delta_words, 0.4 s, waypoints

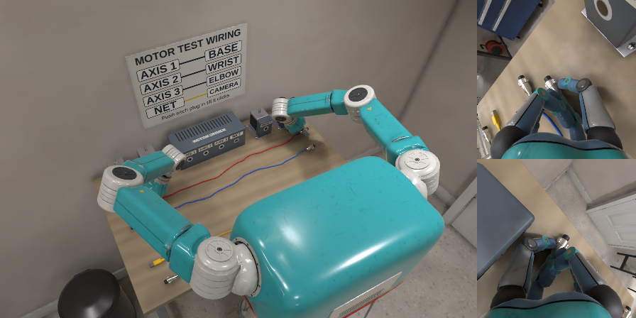R 280 1035 1041, 52 79 32, 55 -2 -84, 21, tips 0 -11 122, -17 0 77, 0 23 123, 11 0 99. L -307 1033 661, -51 79 -34, -53 2 84, 22, tips 0 12 122, -17 0 77, 0 -23 124, 11 0 98. Base. Camera 1048, 1 76 65, 100 -2 0

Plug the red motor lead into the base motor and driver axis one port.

R down 2 tipaway 0 open 1t500499500i500500502m500500500r504500493 L right 1 down 1 near 1t500500500i500500502m500500500r504500495 B500500500
